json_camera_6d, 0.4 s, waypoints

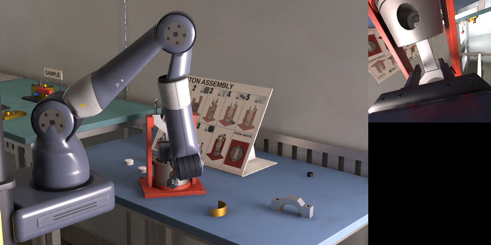R -35 54 1692, -19 -25 95, -98 5 -19, 48. Base. Camera 624, 0 -97 -25
{"arm": {"position": [-0.035, 0.054, 1.692], "rotation": [-0.003, 0.968, 0.250, -0.981, 0.045, -0.188], "gripper": 0.048}, "base": [0.000, 0.000, 0.000]}

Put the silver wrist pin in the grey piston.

{"arm": {"position": [-0.050, 0.017, 1.617], "rotation": [0.064, 0.982, 0.175, -0.898, 0.133, -0.420], "gripper": 0.044}, "base": [0.000, 0.000, 0.000]}
